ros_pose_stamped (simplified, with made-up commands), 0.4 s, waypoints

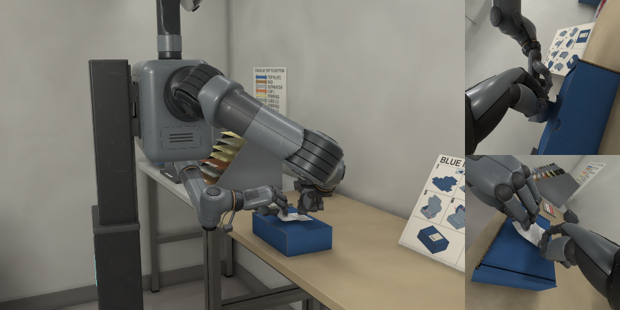R 452 2 884, 2 12 -99, 16 98 12, 0, tips 35 77 94, 30 110 121, 6 40 65, -13 38 59. L 383 47 904, 79 26 -56, -61 47 -64, 0, tips 17 -42 122, 24 -53 123, 6 -50 124, -13 -49 121. Base. Camera -171 -1299 1344, 28 94 -18, 96 -29 -2
right_pose: {position: {x: 0.4517, y: 0.0020, z: 0.8840}, orientation: {x: 0.079, y: 0.995, z: 0.062, w: 0.003}}
right_gripper: {position: 0.0000}
right_thumb: {thumb_x: 0.0352, thumb_y: 0.0771, thumb_z: 0.0945}
right_index: {index_x: 0.0295, index_y: 0.1101, index_z: 0.1207}
right_middle: {middle_x: 0.0056, middle_y: 0.0403, middle_z: 0.0650}
right_ring: {ring_x: -0.0130, ring_y: 0.0376, ring_z: 0.0593}
left_pose: {position: {x: 0.3828, y: 0.0472, z: 0.9043}, orientation: {x: -0.498, y: 0.730, z: -0.132, w: 0.450}}
left_gripper: {position: 0.0000}
left_thumb: {thumb_x: 0.0171, thumb_y: -0.0421, thumb_z: 0.1221}
left_index: {index_x: 0.0241, index_y: -0.0532, index_z: 0.1234}
left_middle: {middle_x: 0.0056, middle_y: -0.0497, middle_z: 0.1237}
left_ring: {ring_x: -0.0128, ring_y: -0.0492, ring_z: 0.1211}
base: {forward: 0.0000, left: 0.0000, turn_left: 0.000}

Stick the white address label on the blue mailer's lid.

right_pose: {position: {x: 0.4520, y: 0.0090, z: 0.8632}, orientation: {x: 0.080, y: 0.995, z: 0.064, w: 0.005}}
right_thumb: {thumb_x: 0.0352, thumb_y: 0.0765, thumb_z: 0.0945}
right_index: {index_x: 0.0299, index_y: 0.1103, index_z: 0.1205}
right_middle: {middle_x: 0.0056, middle_y: 0.0404, middle_z: 0.0657}
right_ring: {ring_x: -0.0128, ring_y: 0.0377, ring_z: 0.0593}
left_pose: {position: {x: 0.3814, y: 0.0469, z: 0.8998}, orientation: {x: -0.498, y: 0.730, z: -0.131, w: 0.449}}
left_gripper: {position: 0.0004}
left_thumb: {thumb_x: 0.0192, thumb_y: -0.0572, thumb_z: 0.1160}
left_index: {index_x: 0.0231, index_y: -0.0424, index_z: 0.1185}
left_middle: {middle_x: 0.0056, middle_y: -0.0449, middle_z: 0.1210}
left_ring: {ring_x: -0.0130, ring_y: -0.0491, ring_z: 0.1211}
base: {forward: 0.0000, left: 0.0000, turn_left: -0.001}
